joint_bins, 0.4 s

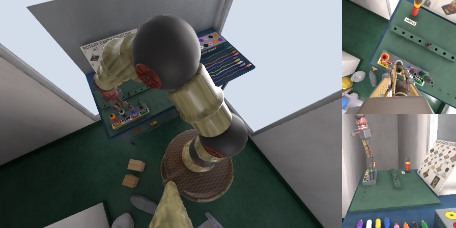R joints -29 3 31 103 0 32 -1, 504 267 1038, 17 10 -98, 49 -87 0, 14. Torso joints 268. Camera 29 165 1736, 36 -20 -91, -48 -88 0

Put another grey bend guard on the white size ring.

126 130 134 131 120 112 136 18 128
